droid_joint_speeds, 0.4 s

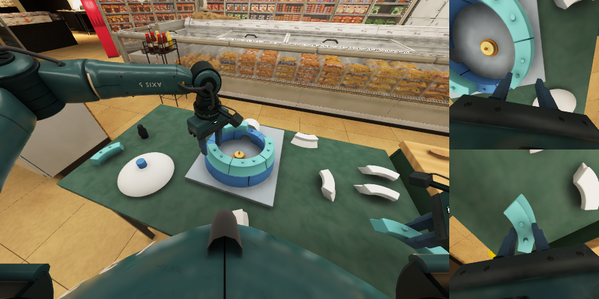R joints 112 122 -110 136 -99 97 -35, 210 -440 94, 1 0 -100, 78 -63 1, 32. L joints 101 21 -99 95 -80 84 -63, 451 42 143, 0 0 -100, -70 72 0, 48. Torso joints 371. Base. Head 0 46. Camera 109 -1 480, 70 0 -72, 0 -100 0

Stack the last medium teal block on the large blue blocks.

[0.00, -0.75, 0.16, -0.07, 0.36, 0.00, 0.73, 1.00, 0.04, 0.56, -0.11, 0.16, -0.05, -0.02, 0.46, 0.49, 0.001, 0.000, 0.000, 0.000, 0.00, 0.00]
